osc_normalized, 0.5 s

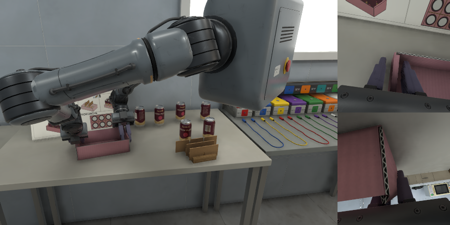R 448 80 40, -64 42 -64, -55 -84 0, 17. L 609 211 37, 58 -38 -72, -55 -84 0, 32. Base. Camera -229 675 511, 56 -74 -36, -79 -61 2

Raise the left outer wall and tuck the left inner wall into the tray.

[-0.001, -0.001, -0.089, 0.000, 0.000, 0.000, 0.72, -0.072, 0.042, 0.182, 0.228, 0.356, 0.002, 0.31, 0.000, 0.000, 0.000]
